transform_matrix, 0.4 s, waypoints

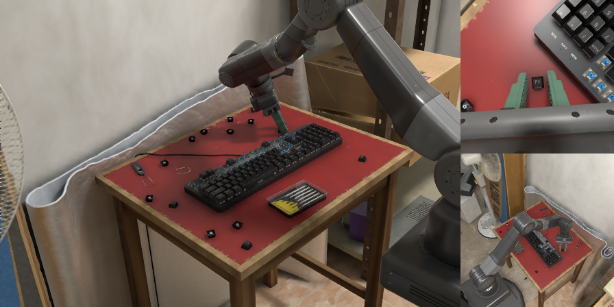R 641 -127 19, -28 -31 -91, -74 67 0, 27. Base. Camera -246 918 710, 63 -60 -49, -71 -71 -5
matrix: -0.606 -0.745 -0.279 0.641 -0.679 0.667 -0.307 -0.127 0.415 0.003 -0.910 0.019; gripper: 0.027
base: 0.000 0.000 0.000

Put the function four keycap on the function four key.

matrix: -0.623 -0.745 -0.237 0.640 -0.699 0.667 -0.258 -0.129 0.350 0.005 -0.937 0.019
